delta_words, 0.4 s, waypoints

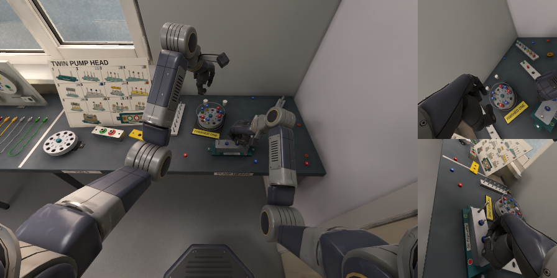R 122 591 440, 0 100 1, -79 -1 62, 0, tips 17 38 104, 19 53 105, 7 44 67, -10 42 60, -22 41 54. L -10 384 524, -1 100 0, -40 -1 -91, 12, tips 18 -28 106, 18 -66 108, 7 -44 74, -10 -40 66, -21 -39 60. Base. Head 0 52. Camera 636, 0 79 62, 100 0 0

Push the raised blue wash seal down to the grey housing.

R down 15 near 2 tipnear 1 open 1t501504500i500497501m500501496r500501497l500501497 L away 1 tipaway 0 open 1t500500500i500500501m500500500r500500500l499500500 B500500500
